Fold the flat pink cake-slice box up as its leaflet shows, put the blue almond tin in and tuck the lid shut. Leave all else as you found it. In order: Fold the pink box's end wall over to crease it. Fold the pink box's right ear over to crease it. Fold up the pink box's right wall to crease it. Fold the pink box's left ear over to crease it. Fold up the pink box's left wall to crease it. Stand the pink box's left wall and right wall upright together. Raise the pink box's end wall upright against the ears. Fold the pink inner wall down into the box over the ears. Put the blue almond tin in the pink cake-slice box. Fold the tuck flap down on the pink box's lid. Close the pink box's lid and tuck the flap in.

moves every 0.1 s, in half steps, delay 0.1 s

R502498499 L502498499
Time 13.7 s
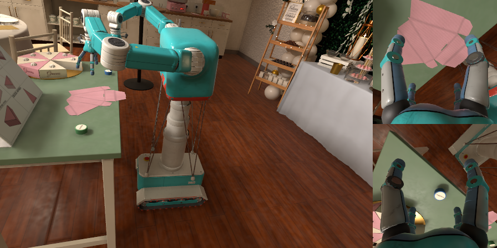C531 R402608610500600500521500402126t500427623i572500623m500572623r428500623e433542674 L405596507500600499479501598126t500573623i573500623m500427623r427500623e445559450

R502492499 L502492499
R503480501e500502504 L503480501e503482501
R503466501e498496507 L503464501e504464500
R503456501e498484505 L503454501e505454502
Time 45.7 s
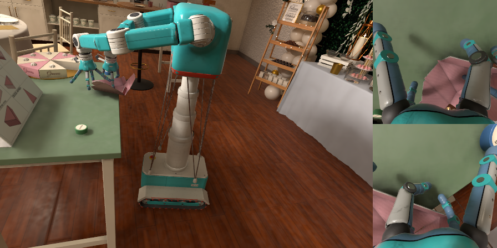C531 R408630557489597521590501543022t500482623i595500609m500518623r406500610e432556613 L391626526511599500480502598115t500564623i594500610m500436624r404500609e442556484

Rr511500508 L503516501501500497500t500497500m500504500
L504510500500500496500t500497500
Rr510500507 L505506502499500496500t500497500m500504500
L506502504t500497500
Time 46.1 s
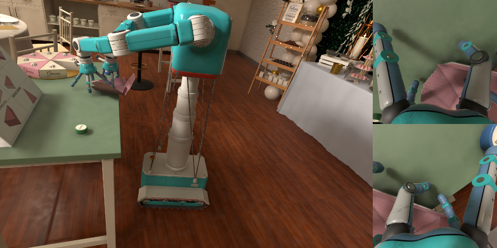C531 R408630557489597521590501543022t500482623i595500609m500518623r406500611e432556613 L392630526513599500480503598107t500561623i594500610m500440624r404500609e442558486

Rr510500507 L506500504499500498500t500497500m500504500
Rr509500506 L504498500499500496500t500497500m500504500
Rr509500506 L503498501t500497500m500504500
Rr509500506 L501498502499500498500t500497500m500504500
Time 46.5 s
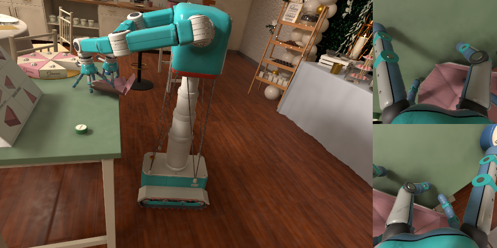C531 R408630557489597521590501543022t500482623i595500609m500518623r406500611e432556613 L393630527515599499480504598099t500557623i594500610m500444624r404500609e442558488

Rr508500505 L501498502t500497500m500504500
Rr507500504 L501498502499500498500t500497500m500504500
Rr506500504 L502498499497500499500t500497500m500504500
Rr505500503 L502498499497500499500t500497500m500504500
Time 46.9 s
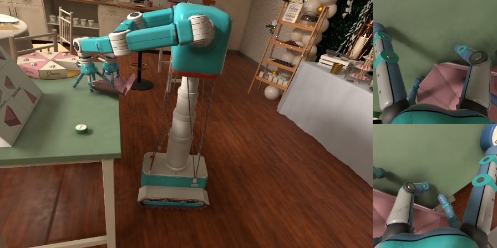C531 R408630557489597521590501543022t500482623i595500609m500518623r406500610e432556613 L393630527517599498480505598091t500553623i594500610m500449624r404500609e442558489

Rr504500502 Lt500497500m500504500
Rr504500502 L501498502499500498500t500497500m500504500
Rr503500501 Lt500497500m500505500
Rr502500501 L500498500497500499500t500497500m500500499
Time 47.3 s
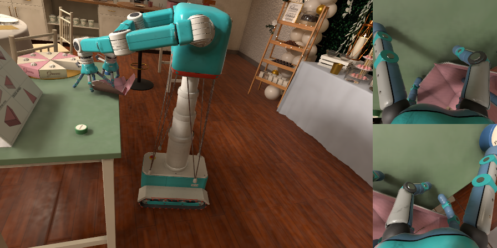C531 R407631557489597521590501543022t500482623i595500609m500518623r404500609e432556613 L394630527517598497480507598083t500549623i594500610m500453623r404500609e442558490

Rr502500500 Lt500497500m500499500
Rr501500500 L500498500t500497500m500498500
Rr501500499 Lt500496500
Rr501500500 L502498499497500499500t500495500
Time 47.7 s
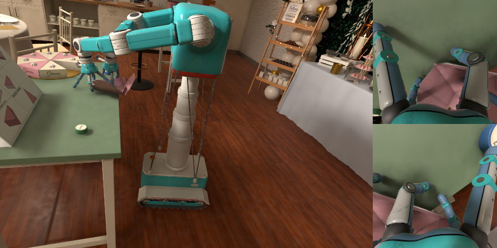C531 R407631558489597521590501543022t500482623i595500609m500518623r403500607e432557613 L394630527518598496480508598079t500546623i594500610m500454623r404500609e442558491

Rr501500499 Lt500495500
Rr500500499 Lt500495500
Rr500500498 Lt500495500
Rr499500498 L500498500499500498500t500495500
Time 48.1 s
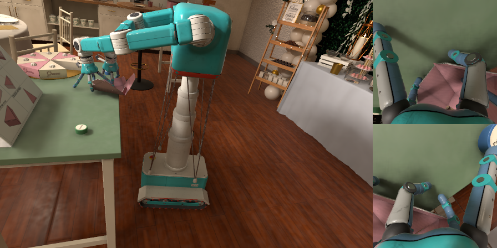C531 R407631558489597522590501543022t500482623i595500609m500518623r401500606e432557613 L394630527519598495480509598073t500540623i595500610m500453623r404500609e442558492

Rr499500497 Lt500495500
Rr499500497 Lt500494500
Rr499500497 Lt500494500
Rr499500497 L501498497498500501500t500494500
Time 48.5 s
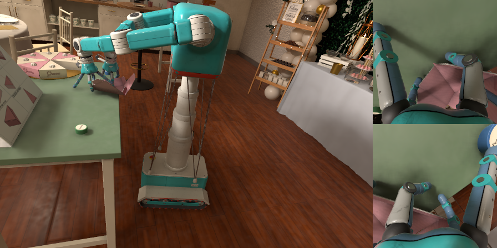C531 R407631558489597522590501543022t500482623i595500609m500518623r400500605e432557613 L394630527520598494480510598067t500533623i595500610m500453623r404500609e442558493

Rr499500497 L502498499497500499500t500494500
Rr500500498 L503494501499498498500t500494500
Rr500500498 L507490502500498496500t500494500
Rr500500499 L511486502502500493500t500494500
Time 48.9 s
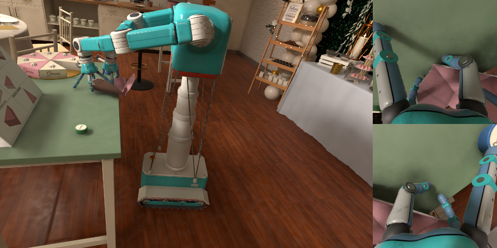C531 R407631558488597523590501543022t500482623i595500609m500518623r398500603e432557612 L394630527520598493480511597060t500526623i595500610m500453623r404500609e443558494

Rr501500500 L517482504505500490500t500494500
Rr502500501 L512486504503498490500t500498499m500502500
Rr503500501 Lt500494497i500500499m500513499r501500501
Rr503500502 Lt500489494i497500502m500523496r504500503
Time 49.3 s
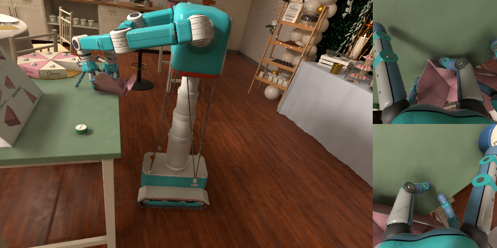C531 R407631558488597523590501543022t500482623i595500609m500518623r397500601e432557612 L396627528526596495480510597054t500520624i595500610m500453623r404500609e442557494

Rr503500502 L500498500t500486493i495500504m500524495r506500505
Rr504500503 L499498498t500488494i495500504m500514497r505500504
Rr504500503 Lt500486495i497500502m500513497r505500504
Rr505500503 L499498498t500491499i498500502m500506499r505500504
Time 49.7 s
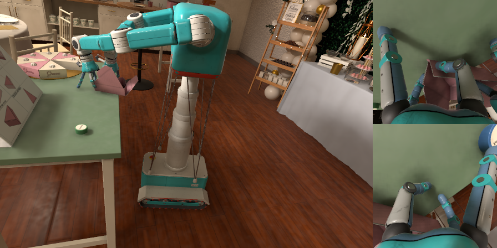C531 R407631558488597523590501543022t500482623i595500609m500518623r397500601e432557612 L396627528527596495480510597024t500510618i588500616m500473620r409500613e442557495

Rr505500504 Lt500497502i498500501m500500501r506500504
Rr505500504 Lt500498502m500500501r504500502
Rr505500504 Lt500496499i499500501m500503499r502500501
Rr506500504 Lt500493497i497500502m500508498r503500502
